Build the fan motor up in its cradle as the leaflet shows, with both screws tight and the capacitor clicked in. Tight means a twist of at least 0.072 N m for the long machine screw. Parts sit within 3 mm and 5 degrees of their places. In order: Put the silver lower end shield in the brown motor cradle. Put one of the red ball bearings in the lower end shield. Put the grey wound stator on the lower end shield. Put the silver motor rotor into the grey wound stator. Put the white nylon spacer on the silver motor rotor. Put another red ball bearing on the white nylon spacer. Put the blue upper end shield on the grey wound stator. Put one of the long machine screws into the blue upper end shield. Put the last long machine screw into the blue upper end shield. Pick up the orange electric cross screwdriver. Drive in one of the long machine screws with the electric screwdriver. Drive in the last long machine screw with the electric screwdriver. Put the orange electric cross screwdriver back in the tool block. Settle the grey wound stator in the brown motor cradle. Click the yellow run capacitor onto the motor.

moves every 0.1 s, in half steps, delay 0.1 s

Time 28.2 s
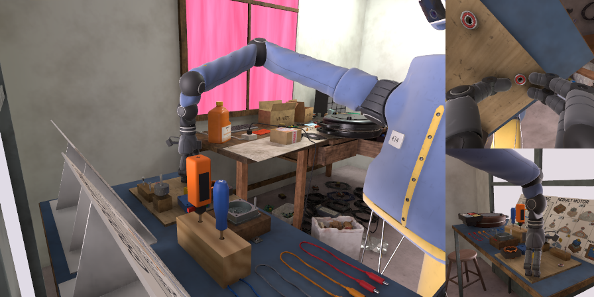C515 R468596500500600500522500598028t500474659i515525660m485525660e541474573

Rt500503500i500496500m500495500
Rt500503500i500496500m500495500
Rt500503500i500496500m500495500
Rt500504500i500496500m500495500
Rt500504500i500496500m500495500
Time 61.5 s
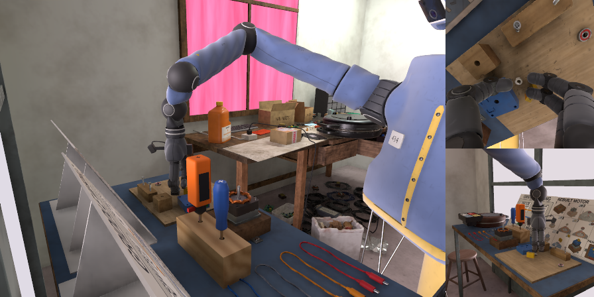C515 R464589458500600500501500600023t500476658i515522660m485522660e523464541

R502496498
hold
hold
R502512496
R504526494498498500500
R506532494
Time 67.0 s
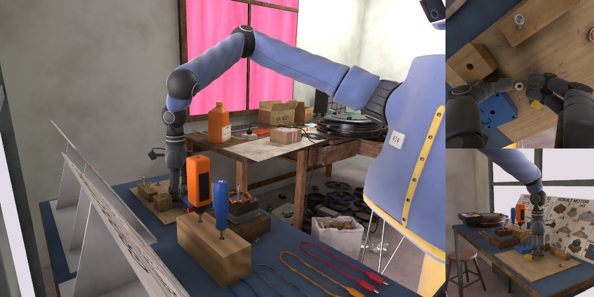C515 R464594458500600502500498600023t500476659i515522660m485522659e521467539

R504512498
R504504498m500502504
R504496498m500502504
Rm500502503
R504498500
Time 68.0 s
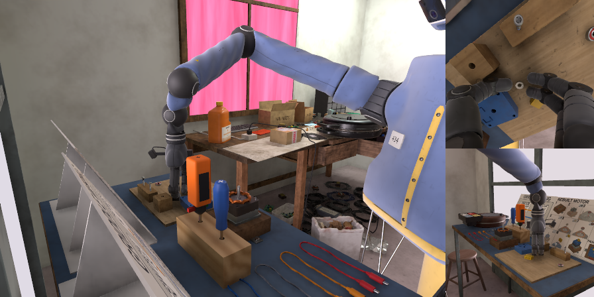C515 R464593458500600500501500600025t500475659i515522660m485523662e522467541

R504440498m500499498e516470501
R504438498e514474501
R502480498e502496498
R500526498
R500540498
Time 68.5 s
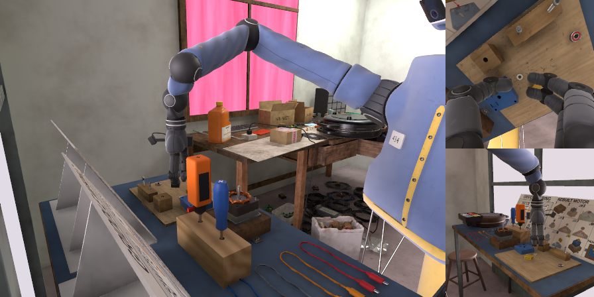C515 R464583458500600500501500600024t500476658i515522660m485523661e526461541

R500526498
R504510498
hold
hold
hold
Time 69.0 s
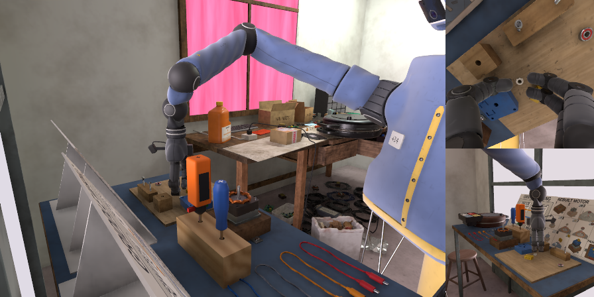C515 R464589458500600500501500600024t500476658i515522660m485523661e524465541

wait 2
R502514498
R502530498
R502532500
R502524500500498500500
R502514498
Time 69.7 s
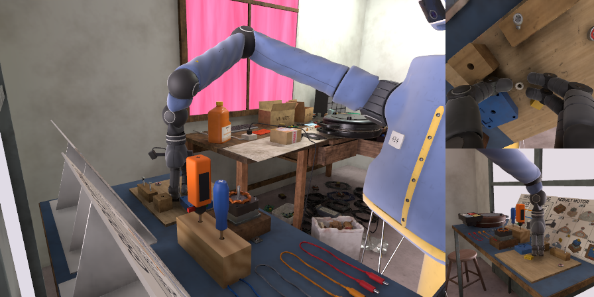C515 R464594458500600500501500600023t500476658i515522660m485522659e522467541

R502514498t500500501
hold
Rt500499501m500501503
Rm500502503
Rm500502504
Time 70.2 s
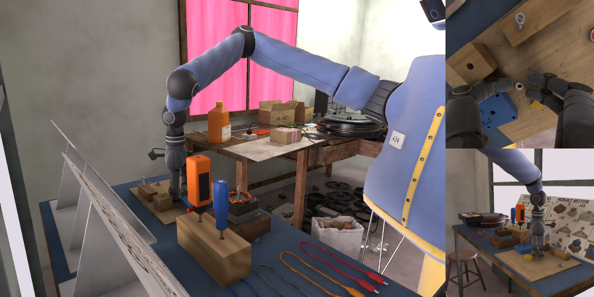C515 R464595458501600501500499600023t500476659i515522660m485521658e521467539

hold
Rm500503505
Rm500504505
Rt500499500
Rm500505505
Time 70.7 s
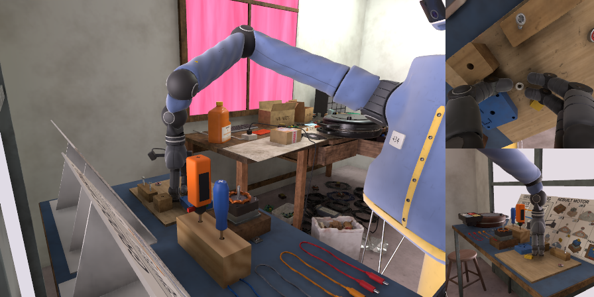C515 R464594458501600502500498600022t500477659i515522660m485520659e521467539

Rm500506505
Rt500498500
hold
Rm500507505
hold
R504506500m500508505
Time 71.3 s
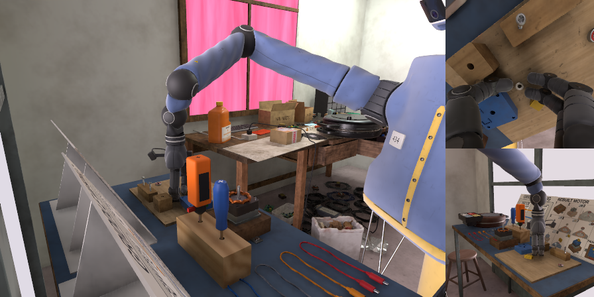C515 R464594458501600502500498600022t500477658i515522660m485520659e521467539

R504496500t500498501
R502496500
R504496500
Rt500499500m500503501
Rt500500499m500502500
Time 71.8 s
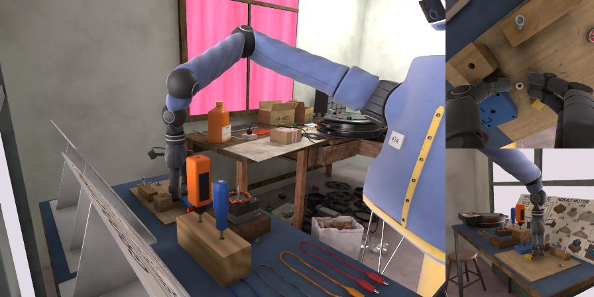C515 R464594458500600501500499600026t500475659i515522660m485526663e522467540

Rt500501500m500500499
Rt500501500m500499498
Rm500498498
R502484498m500497498
R502464498t500501500
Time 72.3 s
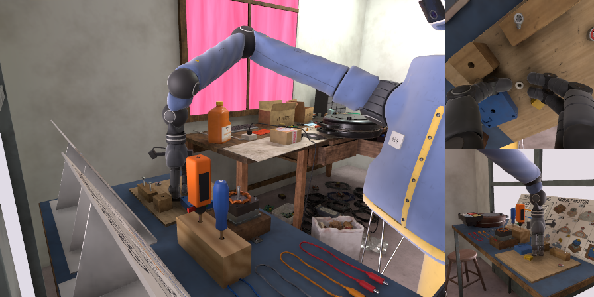C515 R464594458500600500500500600026t500476659i515522660m485525662e522467541

R502444498m500498499e512472497
R502434498e514466495
R502466498
R502516498
R500538498
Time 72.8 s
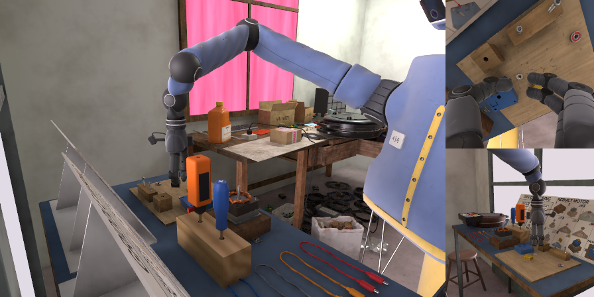C515 R465583458500600500500500600024t500476659i515522660m485523660e526461541

R500530498
R502514498
hold
hold
R502498498
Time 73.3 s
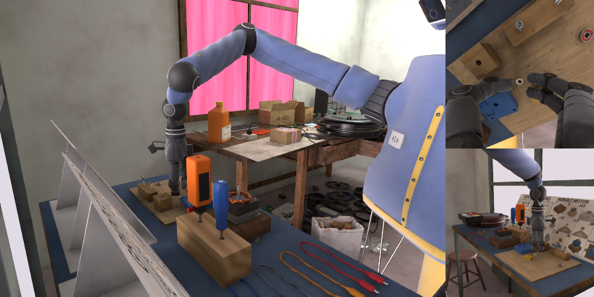C515 R464589458500600500500500600024t500476659i515522660m485523660e523465541

hold
hold
hold
R502512500
R502528500502502500500
R502532498
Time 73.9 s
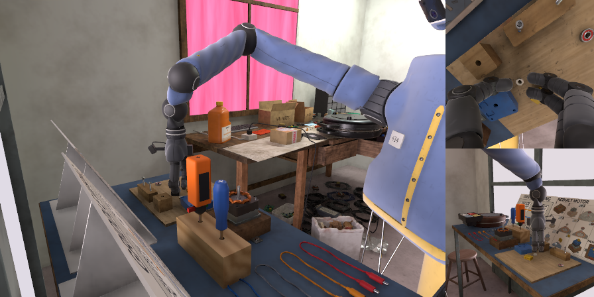C515 R464590458500600500500500600024t500476659i515522660m485523660e523465541

R502524498
R502512498
Rt500499500
Rm500500501
hold
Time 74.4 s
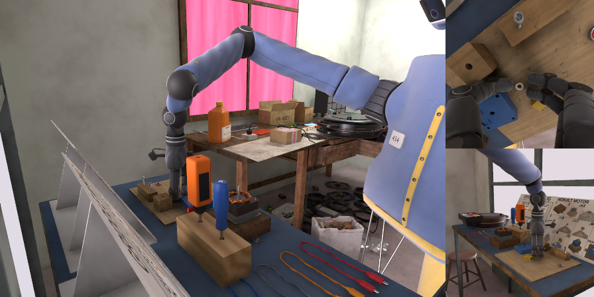C515 R464595458500600501501499600023t500477659i515522660m485523659e521468540

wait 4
R502506498t500498500m500499502
R502498498
R502490498
hold
Rt500499501
Rm500500499
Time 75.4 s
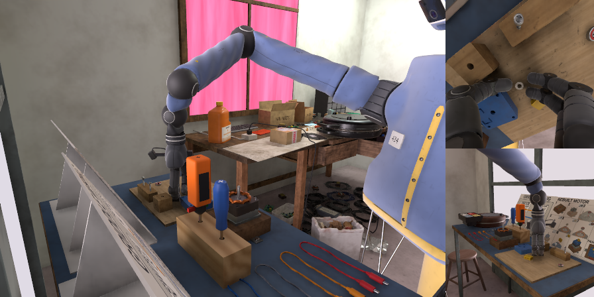C515 R464594458500600501501499600024t500475658i515522660m485522661e522467540

R502494498t500501500m500501499
hold
hold
R502478498e504490500
R502458498e510478500
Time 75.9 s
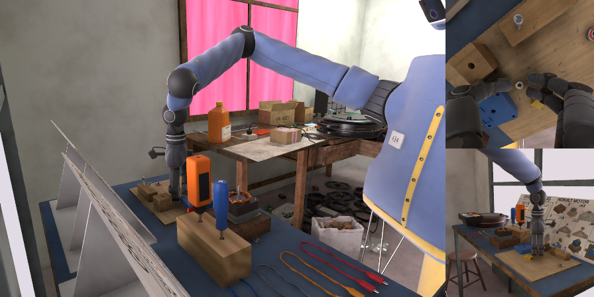C515 R464594458500600501501499600024t500476659i515522660m485523660e522467541

R504440498e516470501
R504440498
R502480498
R500524498
R500538498
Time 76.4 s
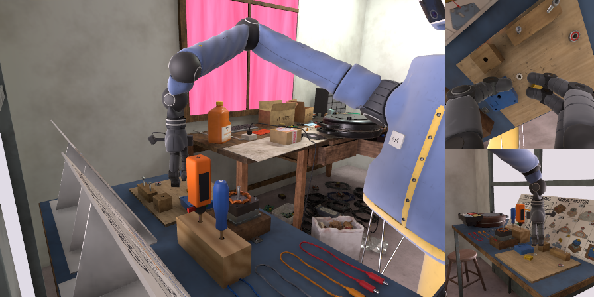C515 R465583458500600500501500600024t500476659i515522660m485523660e525461541

R500526498
hold
R504500498
hold
hold
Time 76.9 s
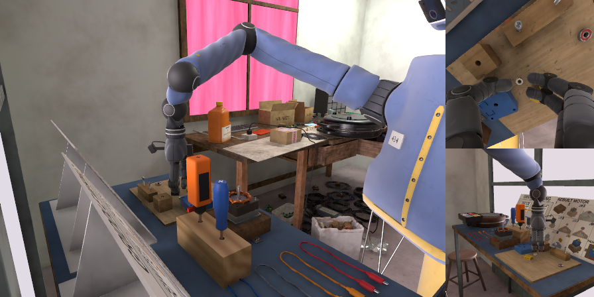C515 R464589458500600501501499600024t500476659i515522660m485523660e523464541

hold
R502488502t500492500i500509500m500508500
R504478504t500486504i500517507m500517507
R504476506t500483513i500522517m500522517
R504482508t500480517i500516515m500516514
R503488514
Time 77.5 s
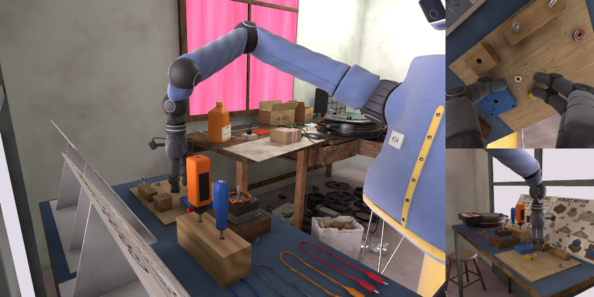C515 R465586459500600501501499600053t500463664i515538668m485538669e525463542

R505494518i500505503m500505503
R507496520t500496502
R507496522t500500499
R507496522t500501499
R507496520498500500500
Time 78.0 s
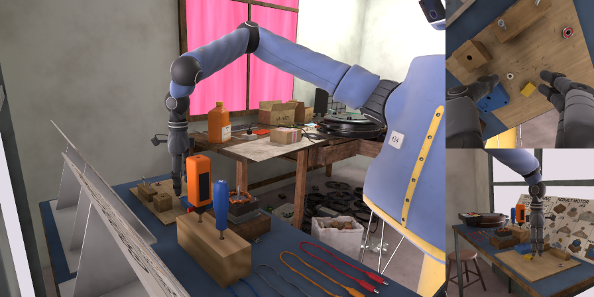C515 R465585464500600500501500600079t500448677i515549678m485550678e527463546

R505496518e509502518
R503498516
R505498514
R505498512
hold
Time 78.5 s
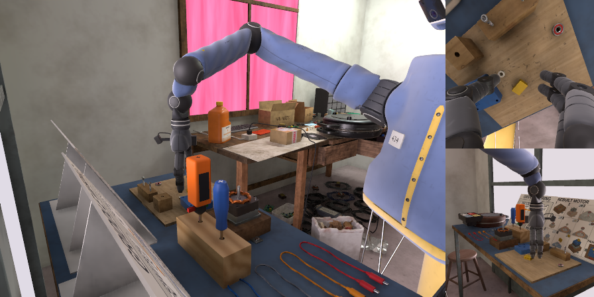C515 R467585470500600499501501600078t500449676i515549678m485550678e530463551

hold
hold
hold
hold
R502508498
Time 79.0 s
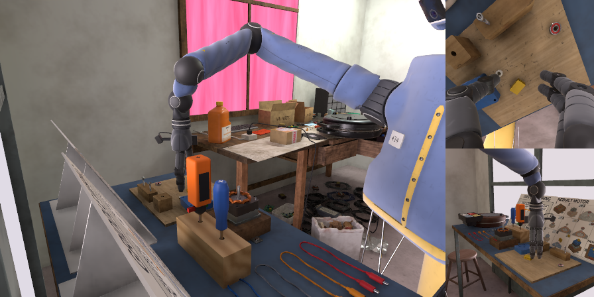C515 R467585471500600499501501600078t500449676i515549678m485550678e531463552

R502518498502500502500
R500520498
R500514498
R502510498
R502508498
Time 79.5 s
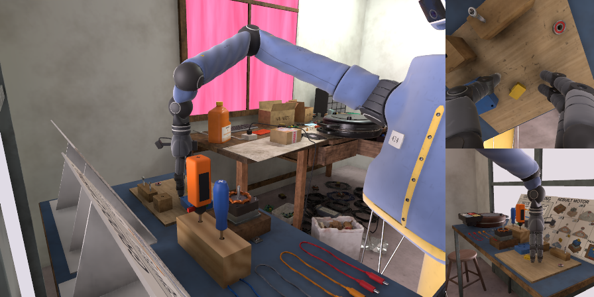C515 R466589470500600500501500600078t500449676i515549678m485550678e529465551

hold
hold
hold
R498502508t500499501
R493502516
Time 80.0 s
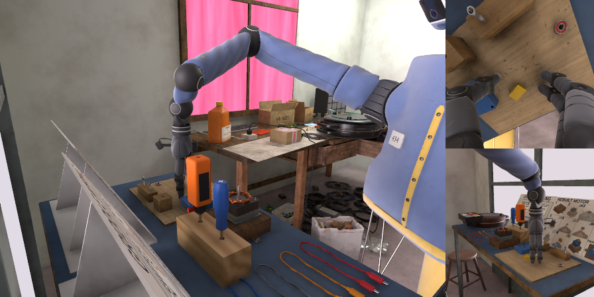C515 R466590470499600499501501600078t500449676i515549678m485550678e529466552

R489502520
R489502520t500502500
R489502520t500503500
R489502520
R489502520t500504500
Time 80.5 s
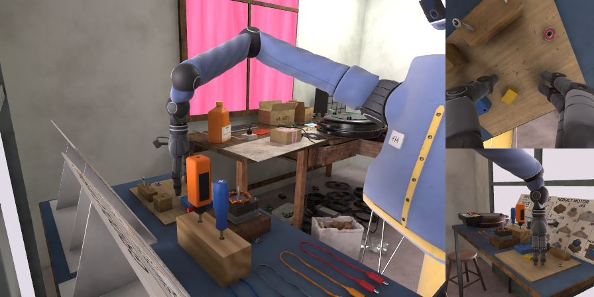C515 R463590476500600499501501600079t500448677i515549678m485550678e530466554

R489498518t500501500
R489494518502500500500e500498498
R489494518
R491496516
R491496516
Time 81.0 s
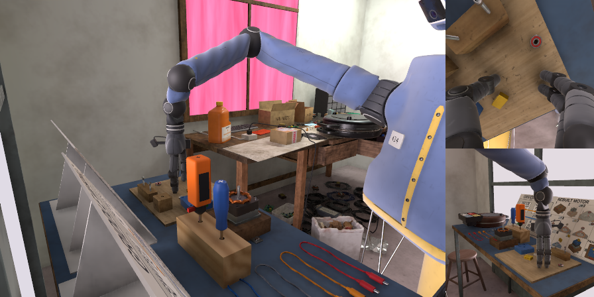C515 R460590481500600500501500600077t500450677i515549678m485550678e531466555

R494486510
R498474504
R502468500
R502472498
R502482498
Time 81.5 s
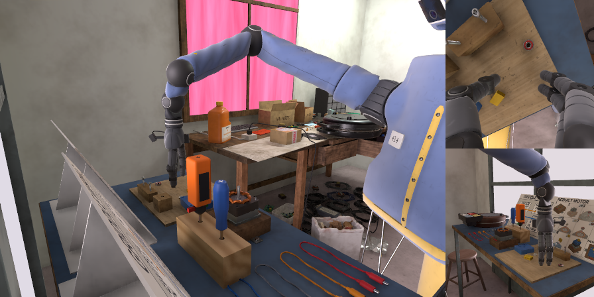C515 R458586483500600500501500600077t500450677i515549678m485550678e532465556

hold
hold
hold
hold
R507498482500490500500
R512498465500478500500
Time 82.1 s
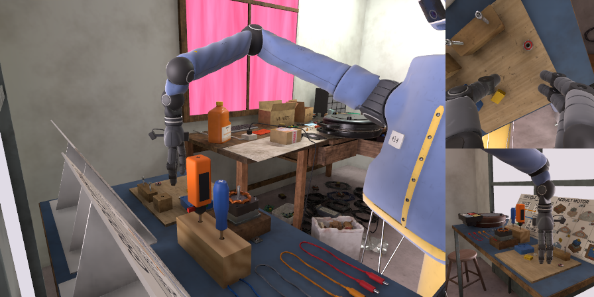C515 R458585483500600500500500600077t500450677i515549678m485550678e533464556

R514498455500472500500
R514498455500470500500e487490471
R514498453500470500500
R514496457500472500500
R512498465500476500500
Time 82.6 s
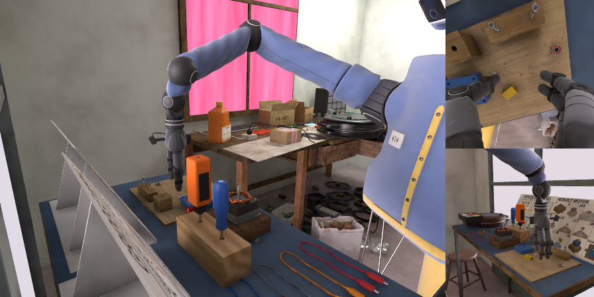C515 R462585471500600500474500596077t500450677i515549678m485550678e530461549

R509498474500484500500
R507496486500492500500
R502496494
hold
hold
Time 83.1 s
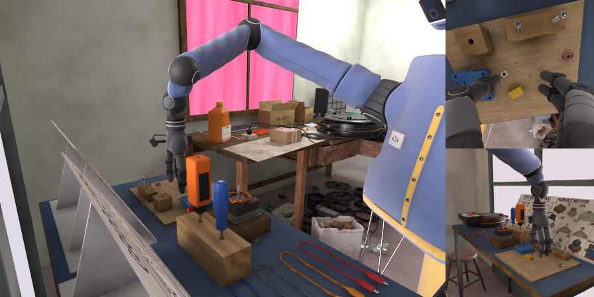C515 R463585467500600501464499593077t500450677i515549678m485550678e528460545

hold
R502510498498500500500
R502522498
R500524498
R500518500500498500500
R500508504
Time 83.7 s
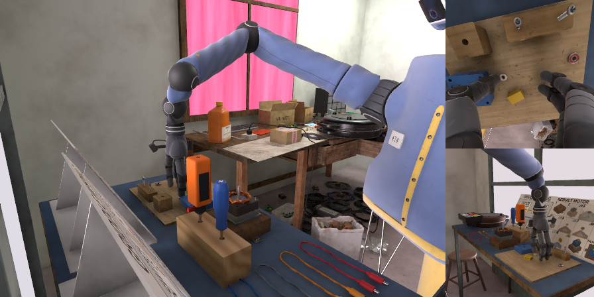C515 R463590466500600500464501593077t500450677i515549678m485550678e527462546

R500500510
R497496512
R495498514
R493498516
R493498520
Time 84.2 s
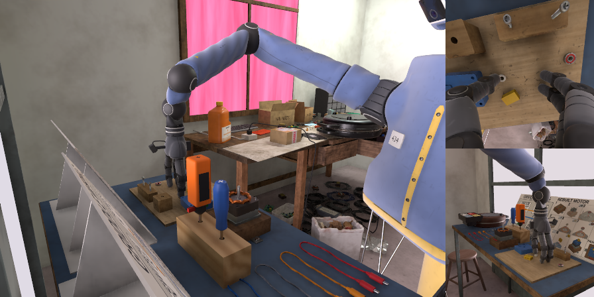C515 R462590469500600499463501593078t500449677i515549678m485550678e527463547

R495496520
R495498520e499516514
R493498520e497526518
R493498520e497526518
R493498520e499518514
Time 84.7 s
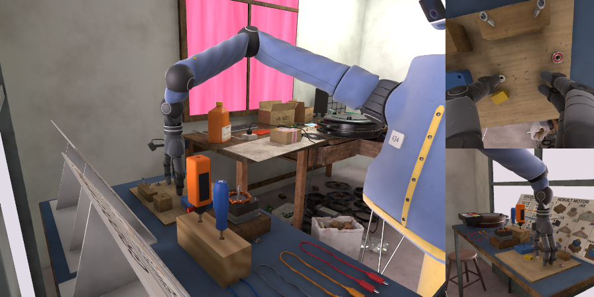C515 R459590476500600499463501593078t500449677i515549678m485550678e528466551

R493498520
R493498518t500500499
R495496518
R497486512
R500476502
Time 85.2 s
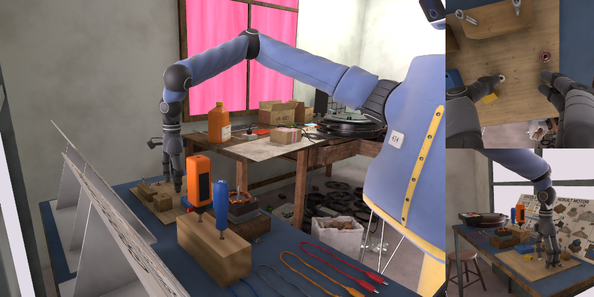C515 R457590481500600499463501593078t500449676i515549678m485550678e529468555

R502472496
R504474494
R502482496
Rt500500501
R502496498
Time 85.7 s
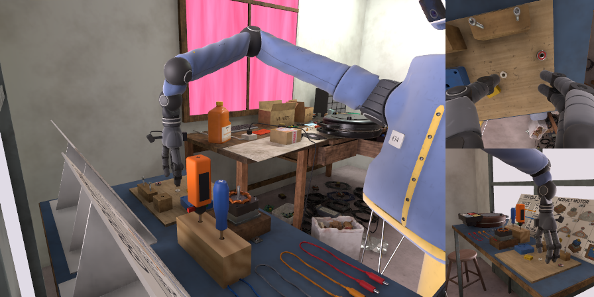C515 R457585481500600499463501593078t500449676i515549678m485550678e531465555

hold
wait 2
R506496492500508500500t500508493i500491492m500491493
R511496486500516500500t500512487i500488486m500488487
R511494484500518500500t500512485i500487484m500486484
R513494483500520500500t500511488i500489490m500489489
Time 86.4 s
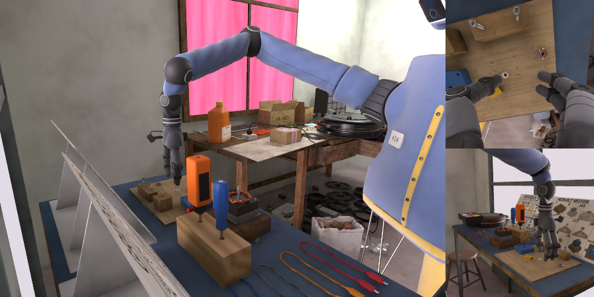C515 R458585480500600499467501594067t500454673i515543673m485544674e531466554

R515494479502524500500i500489495m500490494
R517494477502526500500t500505497i500490498m500491498
R515498477500526500500t500503499i500494499m500494499
R515502481500524500500t500503500i500496500m500495500
R513508483500520500500t500505500
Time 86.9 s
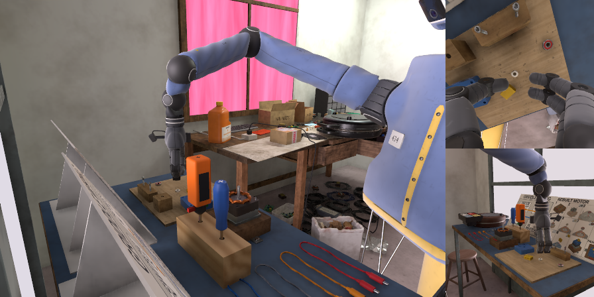C515 R461584474500600500491500600034t500469658i515525660m485526660e529466553

R511512484500516500500t500503500i500499500m500500499e492510494
R509512488500510500500t500507498i500497498m500497498e494508496
R506510494500506500500t500500499i500499500m500499500
R504510498t500504498i500496498m500495499
R502510498t500501501i500501501m500500501
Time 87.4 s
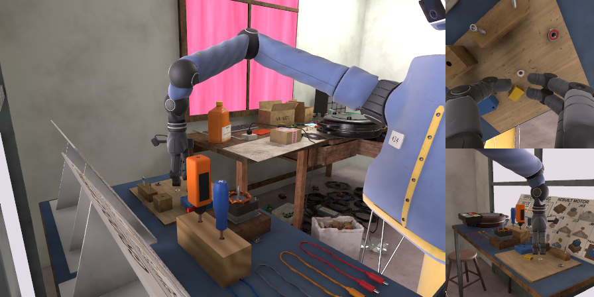C515 R463587471500600500504500600024t500475657i515522659m485522659e528468552

R500506498t500503500i500498500m500499500
Rt500500501i500502501m500502501
Rt500499501i500501501
Rt500499501
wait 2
R502512500
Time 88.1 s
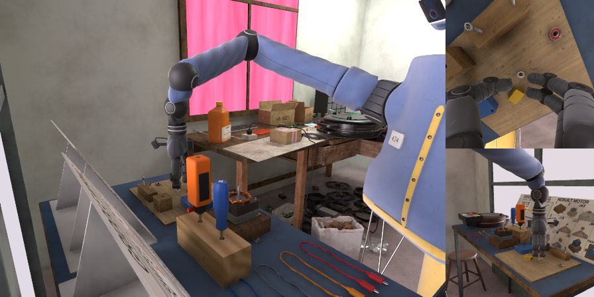C515 R463589471500600500504500600024t500476658i515522660m485522660e527469552

R502528502500500502500
R502532500
R502522498
R502510498
hold
